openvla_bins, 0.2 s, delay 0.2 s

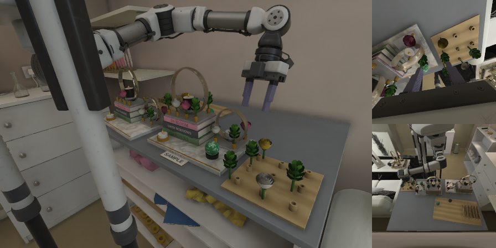R 203 -56 538, -17 96 22, 59 28 -76, 57. Base. Camera 351, -7 -92 -39

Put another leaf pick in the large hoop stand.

142 153 97 129 131 126 133 128 128 128
